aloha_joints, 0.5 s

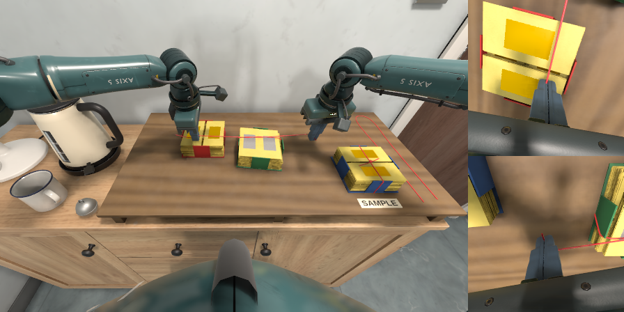R joints 101 43 -106 90 -89 73 -142, 551 -227 928, 19 2 -98, -15 99 -1, 0. L joints 98 27 -102 84 -91 76 -32, 553 113 924, 19 -1 -98, -98 0 -19, 0. Torso joints 354. Base. Head 0 45. Camera 111 0 1284, 71 0 -71, 0 -100 0
[1.713, 0.467, -1.781, 1.474, -1.585, 1.333, -0.556, 0.00, 1.770, 0.754, -1.850, 1.565, -1.548, 1.281, -2.487, 0.00, 0.354, 0.000, 0.000, 0.000, 0.001, 0.785]

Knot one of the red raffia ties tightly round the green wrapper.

[1.674, 0.345, -1.779, 1.145, -1.683, 1.219, -0.730, 0.00, 1.715, 0.599, -1.841, 1.244, -1.622, 1.141, -2.607, 0.00, 0.354, 0.000, 0.000, 0.000, 0.003, 0.785]
